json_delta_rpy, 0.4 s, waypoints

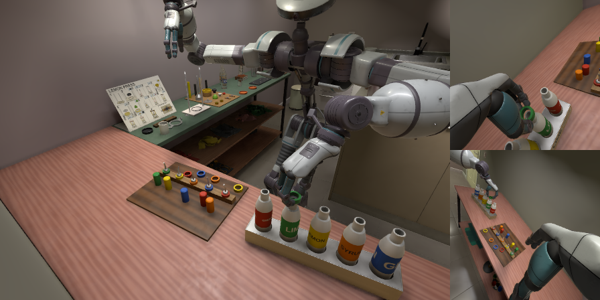R 539 -364 516, 0 0 -100, 74 68 0, 119, tips 21 -14 152, 30 130 154, 6 130 155. L 678 410 229, -1 -1 -100, -99 17 0, 31, tips 21 -31 153, 34 -83 155, 8 -82 154. Base. Camera 1130 661 677, -55 -66 -52, -75 66 -4

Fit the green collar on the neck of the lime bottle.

{"right": {"position": {"x": -0.3, "y": 0.0, "z": -0.1}, "thumb": {"thumb_x": 0.0, "thumb_y": 0.1, "thumb_z": 0.0}, "index": {"index_x": 0.0, "index_y": -0.1, "index_z": 0.0}}, "left": {"position": {"x": -0.3, "y": -0.1, "z": -28.1}, "rotation": {"roll": -0.2, "pitch": 0.1, "yaw": 0.0}, "grip": 0.14, "thumb": {"thumb_x": 0.9, "thumb_y": -11.2, "thumb_z": -2.1}, "index": {"index_x": -1.0, "index_y": 7.0, "index_z": -1.5}, "middle": {"middle_x": -0.2, "middle_y": 3.8, "middle_z": -1.2}}, "base": {"forward": 0.1, "left": 0.0, "turn_left": 0.0}}
